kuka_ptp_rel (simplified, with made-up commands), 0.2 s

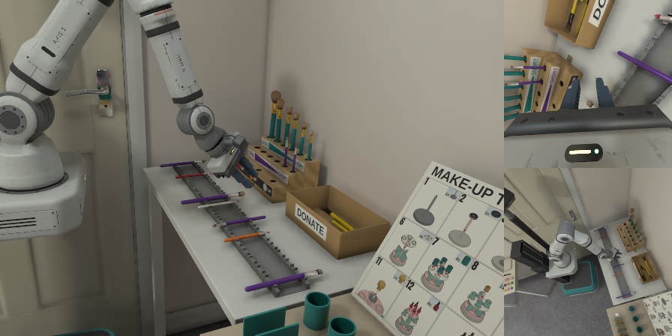R joints 12 29 131 -35 -24 -101, 584 -62 104, 66 10 -75, -59 -56 -59, 26. Torso joints 467. Camera 259 -1057 522, 29 89 -35, 95 -30 4

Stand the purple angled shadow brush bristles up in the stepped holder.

PTP_REL {A1 2.06, A2 -0.07, A3 0.60, A4 -3.11, A5 0.60, A6 -12.69}
